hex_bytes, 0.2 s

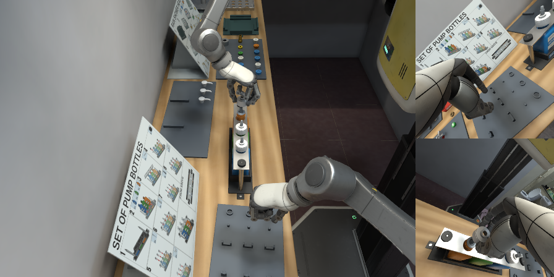R 86 704 891, -1 100 -1, 97 0 -26, 29, tips 15 28 134, 26 74 135, 6 72 135, -12 47 60. L 119 747 474, 0 100 0, 95 0 -30, 12, tips 15 -31 134, 16 -71 136, 7 -47 80, -11 -44 71. Base. Camera 1760, -3 70 71, 100 4 0

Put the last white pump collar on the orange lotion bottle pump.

7F980980180B7F92EBDBB8008008008008008008008008008008008007F6803803800800800E3A800800800800800800800800800800800800800800800
